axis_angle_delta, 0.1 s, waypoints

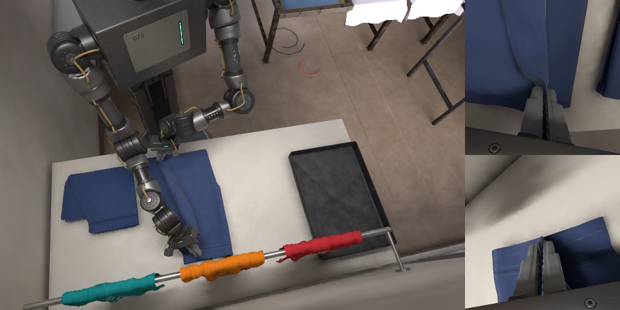R 703 -226 852, 67 18 -72, -33 -80 -51, 4. L 275 -156 856, 6 -41 -91, -36 -86 37, 3. Base. Camera 837 -253 2089, -30 28 -91, 56 83 7

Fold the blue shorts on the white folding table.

right position: -0.4 -0.9 -0.8; rotation: 0.95 -0.01 0.30 1.6; gripper: 0.2
left position: -1.2 -1.8 -1.8; rotation: 0.64 0.70 -0.30 1.7; gripper: 0.3
base: 0.0 0.0 0.0
